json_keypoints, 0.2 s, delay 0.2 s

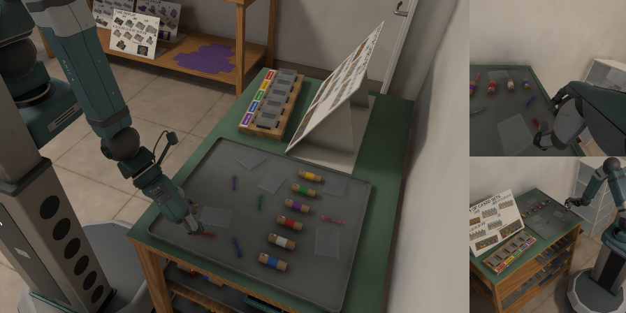R -36 -518 56, 32 -39 -87, -72 -69 4, 16, tips 17 24 106, 18 66 107, 6 44 74. Base. Camera -452 -772 694, 68 28 -68, 38 -93 0
{"arm": {"points": [-73.7, -471.1, 160.2, -22.6, -505.3, 55.6, -48.4, -529.8, 57.1], "thumb": [16.7, 24.0, 106.1], "index": [17.7, 65.6, 106.7], "middle": [6.4, 43.6, 73.8]}, "base": [0.0, 0.0, 0.000]}

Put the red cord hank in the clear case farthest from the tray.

{"arm": {"points": [-69.0, -487.6, 161.4, -27.4, -505.5, 49.5, -44.9, -527.1, 49.9], "thumb": [17.0, 30.5, 104.4], "index": [18.4, 59.7, 104.8], "middle": [5.8, 43.5, 73.0]}}
